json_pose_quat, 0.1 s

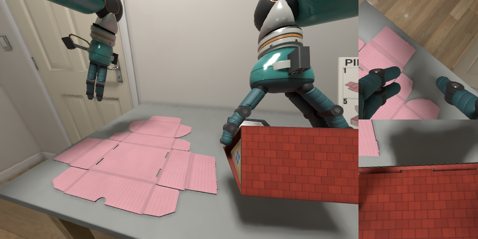R 376 -137 932, -49 -1 -87, 2 -100 -1, 126, tips 0 -85 140, 12 84 141, -12 86 139. L 557 315 965, -9 34 -93, 87 48 10, 46, tips 0 32 146, 12 -31 147, -12 -31 147. Base. Head 6 25. Camera 199 10 1049, 90 9 -42, 10 -99 0
{"right": {"position": [0.376, -0.137, 0.932], "rotation": [0.000, -0.967, -0.011, 0.254], "gripper": 0.126, "thumb": [0.000, -0.085, 0.140], "index": [0.012, 0.084, 0.141], "middle": [-0.012, 0.086, 0.139]}, "left": {"position": [0.557, 0.315, 0.965], "rotation": [0.127, -0.491, -0.852, -0.129], "gripper": 0.046, "thumb": [0.000, 0.032, 0.146], "index": [0.012, -0.031, 0.147], "middle": [-0.012, -0.031, 0.147]}, "base": [0.000, 0.000, 0.000], "head": [0.104, 0.437]}

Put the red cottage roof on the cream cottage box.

{"right": {"thumb": [0.000, -0.075, 0.145], "index": [0.012, 0.078, 0.143], "middle": [-0.012, 0.076, 0.144]}, "base": [-0.003, -0.030, -0.008]}
